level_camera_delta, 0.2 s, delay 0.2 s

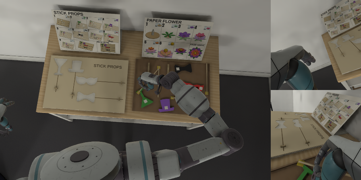R 71 1449 376, -22 94 -24, -69 2 72, 0, tips 24 47 133, 28 67 136, 8 54 86. L -658 1233 157, 0 100 0, 13 0 -99, 119, tips 21 14 152, 30 -130 154, 6 -130 154. Base. Camera 1504, 1 97 24, 100 -1 0

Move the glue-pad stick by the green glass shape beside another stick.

R526501525500546499500t501502499i500498498m500500500 L500500500500500500500 B500500500
